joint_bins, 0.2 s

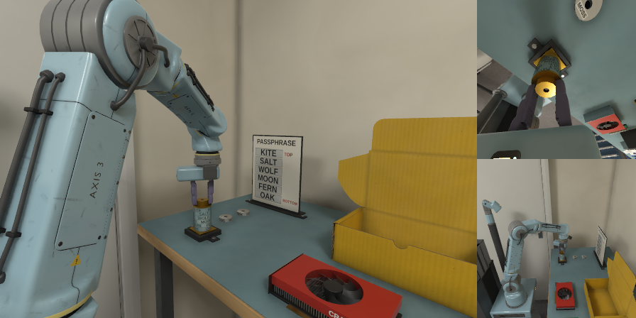R joints -7 11 24 102 -27 80 127, 438 194 946, 1 1 -100, 89 -46 1, 29. Torso joints 319. Base. Camera 74 -295 1125, 69 71 -12, 72 -69 1

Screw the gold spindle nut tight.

128 128 128 128 128 128 128 156 128 128 128 128
